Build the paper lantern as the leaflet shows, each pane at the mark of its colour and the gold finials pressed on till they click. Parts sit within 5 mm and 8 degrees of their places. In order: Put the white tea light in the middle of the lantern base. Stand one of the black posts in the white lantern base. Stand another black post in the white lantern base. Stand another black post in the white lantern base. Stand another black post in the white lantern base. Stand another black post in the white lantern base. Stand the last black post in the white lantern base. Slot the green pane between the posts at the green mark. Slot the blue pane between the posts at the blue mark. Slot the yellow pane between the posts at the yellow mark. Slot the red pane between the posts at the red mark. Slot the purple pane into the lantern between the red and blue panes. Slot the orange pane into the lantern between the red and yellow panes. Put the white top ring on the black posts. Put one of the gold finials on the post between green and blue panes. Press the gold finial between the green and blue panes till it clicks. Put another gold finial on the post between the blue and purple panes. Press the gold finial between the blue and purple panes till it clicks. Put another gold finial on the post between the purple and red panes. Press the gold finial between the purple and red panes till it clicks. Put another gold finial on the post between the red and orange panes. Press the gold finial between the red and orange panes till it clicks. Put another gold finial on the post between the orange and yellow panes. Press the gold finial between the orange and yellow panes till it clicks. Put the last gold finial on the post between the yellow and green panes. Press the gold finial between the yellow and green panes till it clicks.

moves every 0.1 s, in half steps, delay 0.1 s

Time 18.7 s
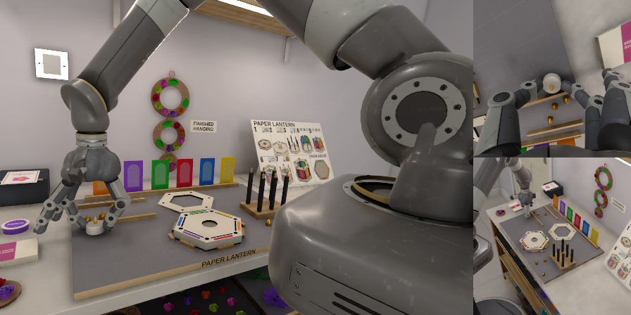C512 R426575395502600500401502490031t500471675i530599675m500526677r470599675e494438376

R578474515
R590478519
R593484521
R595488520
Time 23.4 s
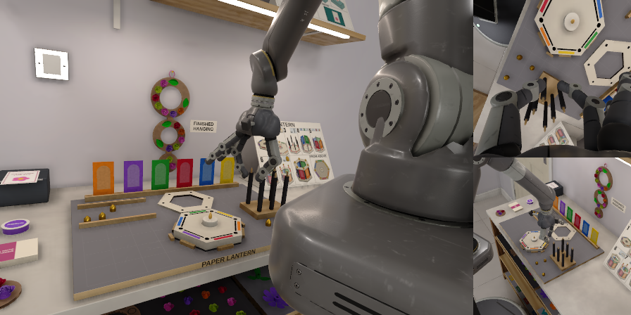C512 R516547431496600502414496551022t500475675i530623659m500521677r470623659e547409366

R536478532502520501500
R520486517501510498500
R508496506501504498500
R502500501
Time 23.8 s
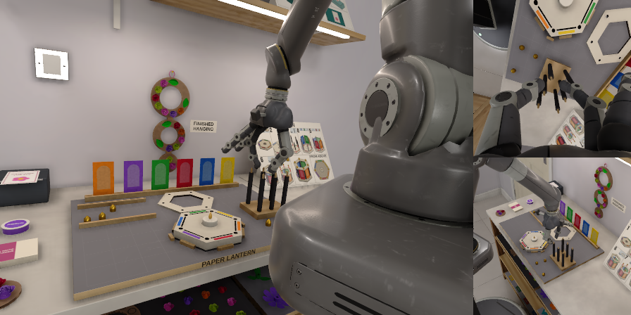C512 R524543438496600503422495563027t500473676i530624657m500524678r470624657e549408365

R500500500
hold
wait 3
R500514500
R500530500t500504500m500496500
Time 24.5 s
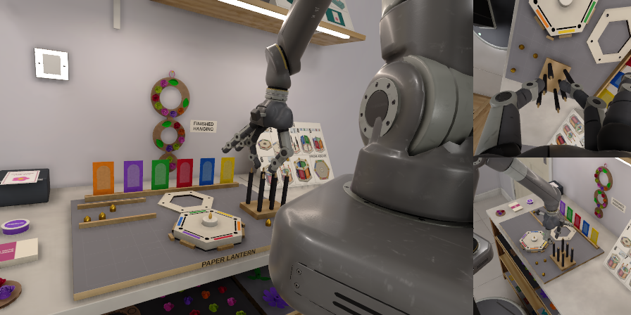C512 R524543438496600504422495562027t500473676i530624657m500524678r470624657e549408365

R499542502t500505500e502512531
R498544499t500505500m500495500e502514534
R500534500t500505500m500495500
R500518500t500505500m500495500
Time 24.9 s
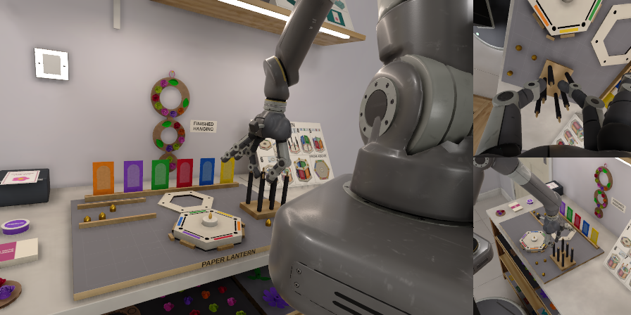C512 R524551438496600503422495563020t500477676i530624657m500520678r470624657e549411371

R500506500t500503499i500499500m500496499r500499500
Rt500502500i500500499m500498500r500500499
Rt500503499i500499500m500496499r500499500
Rt500506498i500497503m500490497r500497503
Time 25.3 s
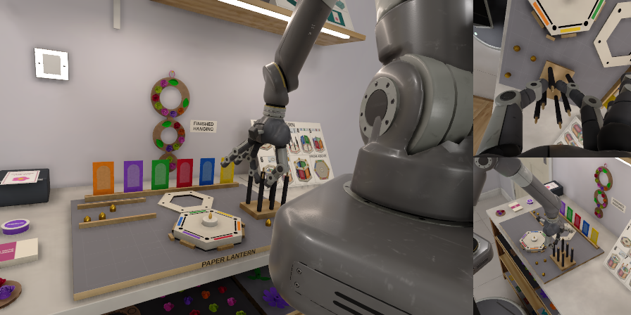C512 R524554438496600504422495562012t500481676i530623658m500516678r470623658e549411373

Ri500495505m500490496r500495505
Rt500506498i500492506r500492506
Rt500507498i500492506m500491497r500492506
Ri500492506m500491497r500492506
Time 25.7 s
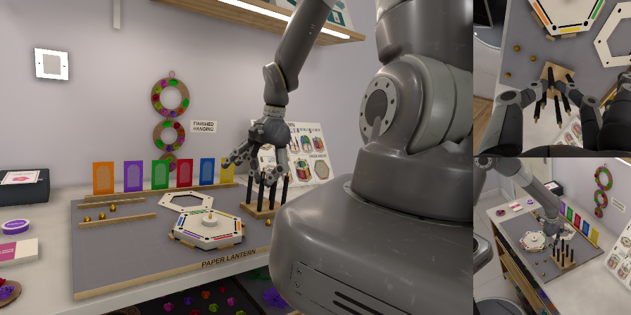C512 R523554438496600504422495562009t500482675i530619662m500514677r470619662e549411373

Ri500492505m500490496r500492505
Ri500492505r500492505
R500498500t500507497i500492505r500492505
R500490500i500492505m500489495r500492505
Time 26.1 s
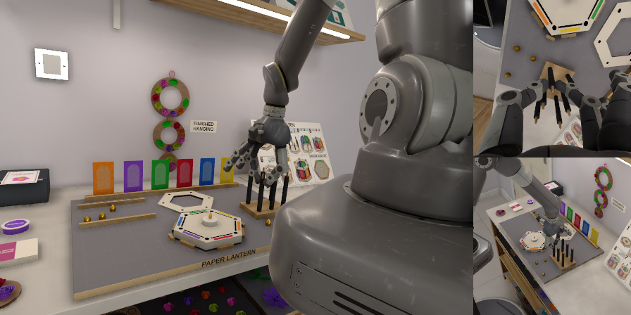C512 R523554438496600504422495562009t500482676i530608669m500515678r470608669e549411373

R498478499t500508497i500492504r500492504
R498456499i500491504m500488495r500491504
R496438495i500493503r500493503
R483446473t500508497m500487495
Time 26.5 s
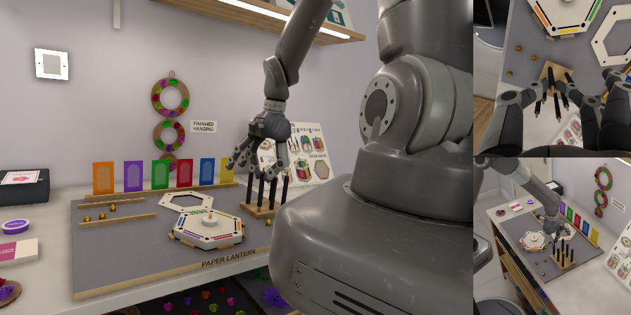C512 R523548438496600504422494562009t500483675i530599674m500515677r470599674e549410369

R467466451
R449480431i500499501r500499501
R441486418
R439490411
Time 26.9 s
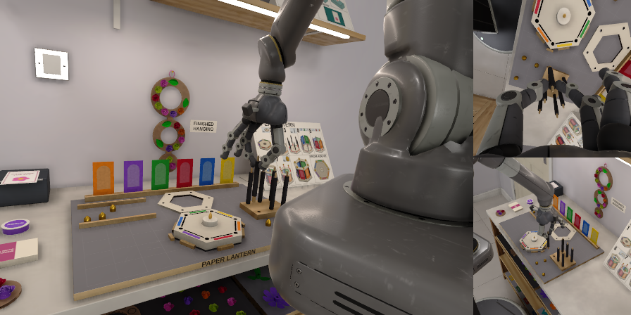C512 R516539428496600504422494563009t500483675i530595676m500515677r470595676e549405356

R439494411497502500500
R439498411
R439504414
R443522419
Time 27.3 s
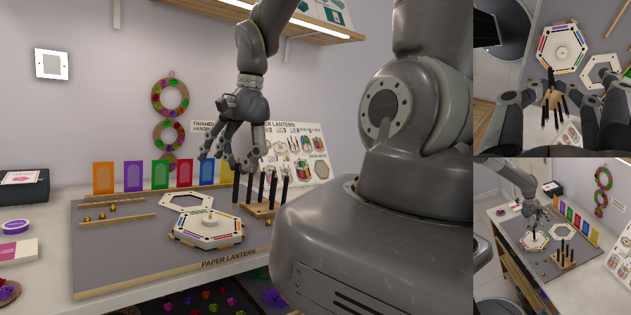C512 R502538408496600504423495563009t500483675i530594676m500515677r470594676e547403345

R449538428
R462538447
R476528468
R491514486
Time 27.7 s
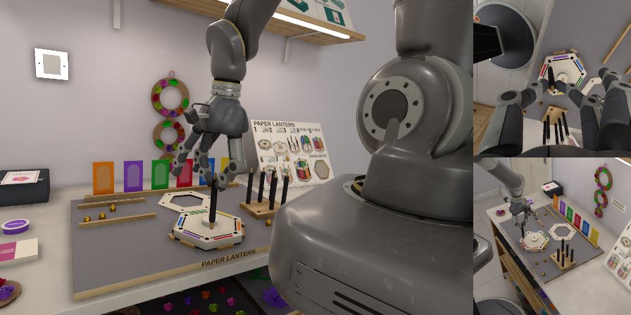C512 R491544392497600504423495563009t500483675i530594676m500515677r470594676e544403344

R498504496
hold
hold
hold
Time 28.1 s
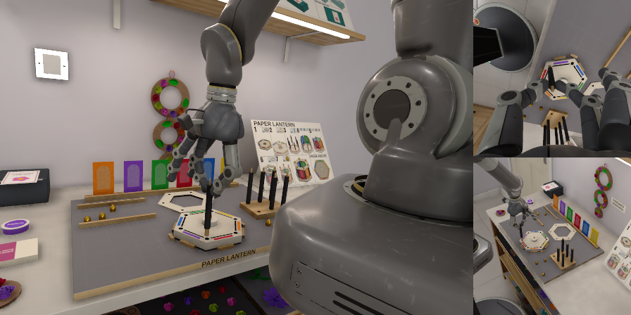C512 R490546390496600503423495563009t500483675i530594676m500515677r470594676e543403345

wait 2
R502502501
R502504501
R502506501
R500508500
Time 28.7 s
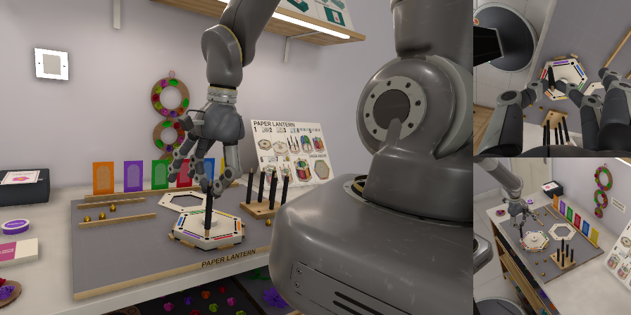C512 R490547390496600503423495563009t500483675i530594676m500515677r470594676e543403346

R500510500
R500510500
R500510500
R500508500
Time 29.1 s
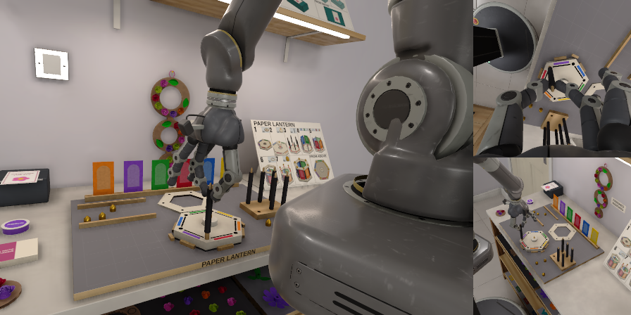C512 R490549390496600503423495563009t500483675i530594676m500515677r470594676e542404348

R500508500
R501510498
R500510500
R500508500
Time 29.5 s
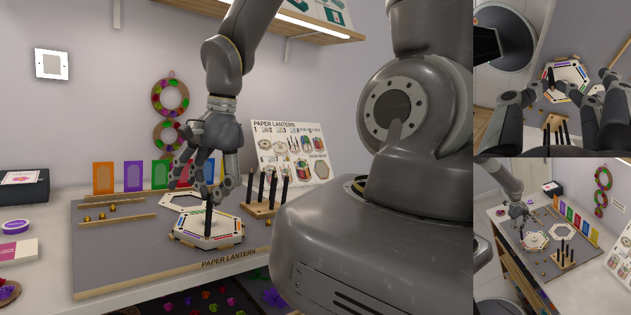C512 R490551390496600503423495563009t500483675i530594676m500515677r470594676e541404350

R500508500t500504499m500493498
R500506500t500499500m500499500
Rt500498500m500501500
Rt500497500m500503500
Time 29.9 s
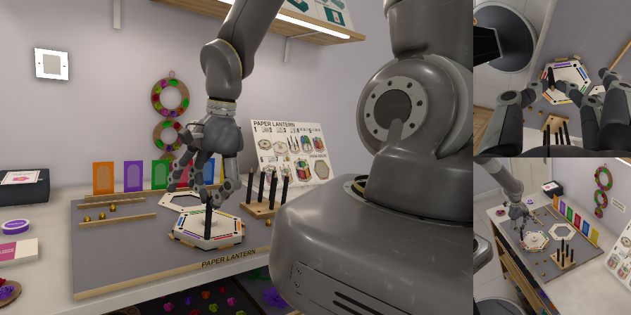C512 R490553390496600503423495563011t500481676i530594676m500516678r470594676e540405351

Rt500497500m500504500
Rt500497500
Ri500511494m500503500r500511494
Rt500498500i500519489m500502500r500519489
R500494500t500496500i500520488m500505500r500520488
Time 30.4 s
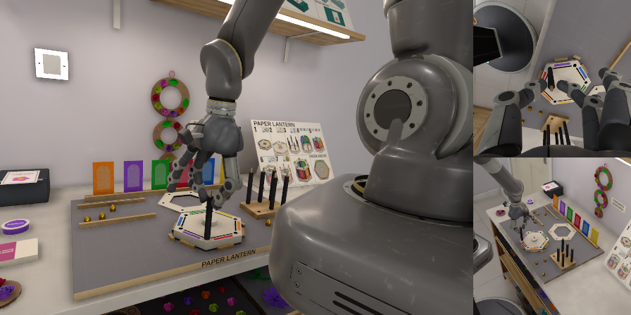C512 R490553390496600503423495563018t500478676i530596675m500519678r470596675e540405351

R500484500t500496500i500518488r500518488
R500466500i500513491r500513491
R502444501
R507446515i500504496r500504496
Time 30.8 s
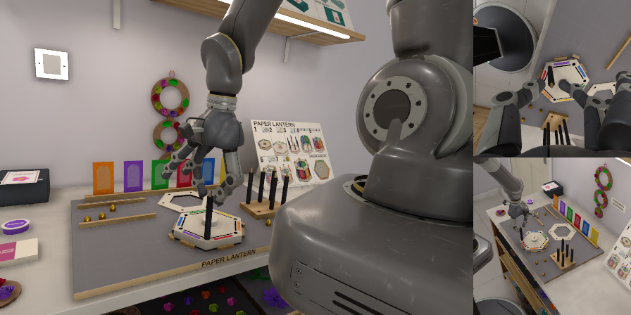C512 R490549390496600503423495563026t500474676i530620661m500524678r470620661e542404347

R516468536
R525488560
R534500579
R537504589
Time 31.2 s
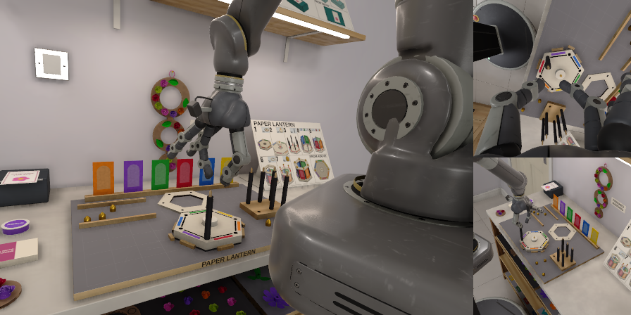C512 R494541398496600503423495563027t500474676i530624657m500524678r470624657e545403344

R540504591i500501500r500501500
R540504591
R538504590e509516556
R538504590
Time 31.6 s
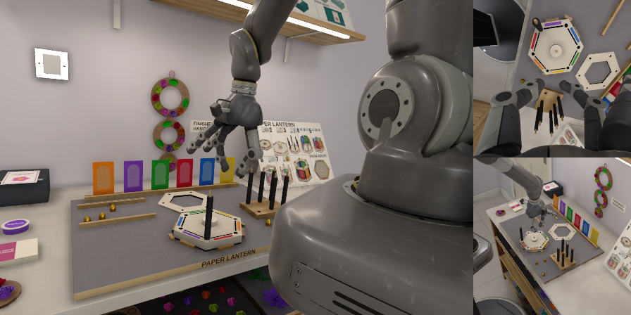C512 R502541418496600502423495563027t500474676i530626656m500524678r470626656e545405355

R540504591
R537504589503498500500
R536504586
R531504572
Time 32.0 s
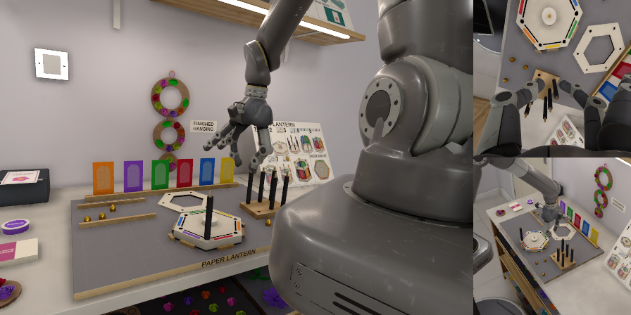C512 R511542438496600503422495563027t500474676i530625657m500524678r470625657e547410368

R521502550
R513500527
hold
R500500500
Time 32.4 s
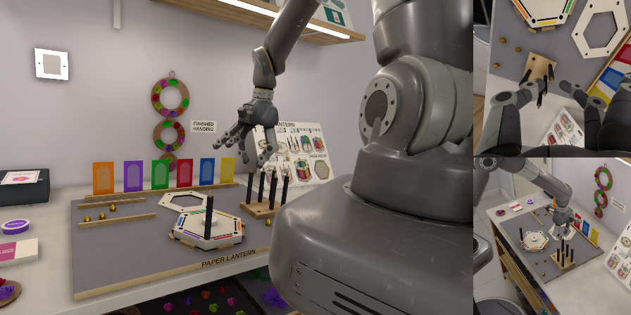C512 R516543450496600503422495562027t500474676i530625657m500524678r470625657e548413376

hold
hold
R500500500
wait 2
R500514500
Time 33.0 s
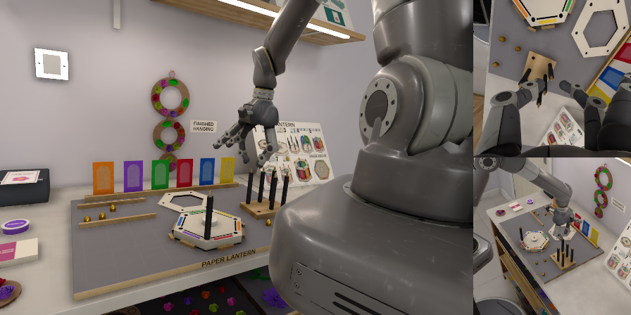C512 R516543450496600504422495562027t500474676i530625657m500524678r470625657e548413376

R500530500t500504500m500496500
R500542500t500505500m500495500
R499544502t500505500
R498532499t500505500m500495500
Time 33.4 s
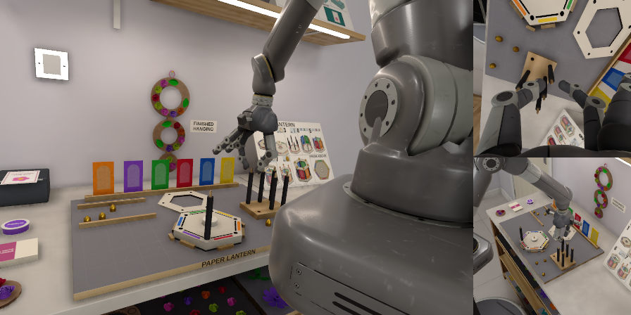C512 R516549451496600503422495562022t500476676i530625657m500522678r470625657e547415379

R500516500t500502500m500499500
R500506500t500503499i500499501m500495498r500499501
R500502500t500503500i500499500m500497500r500499500
Rt500503499m500496499
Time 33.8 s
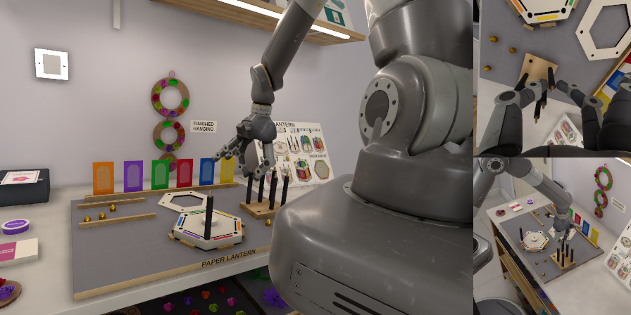C512 R516554451496600504422495562014t500480676i530625657m500518678r470625657e547417382

Rt500506498i500497503m500492497r500497503
Rt500508497i500495504m500487495r500495504
Ri500493505r500493505
Rt500508497i500492506m500488495r500492506
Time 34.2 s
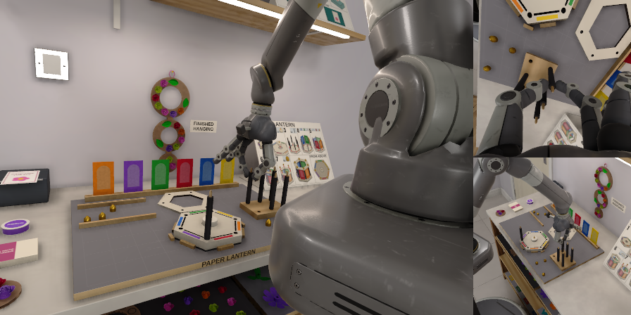C512 R516554451496600504422495562009t500482675i530619662m500515677r470619662e547417382

Ri500492506r500492506
Ri500492505r500492505
Ri500493504r500493504
R500498500
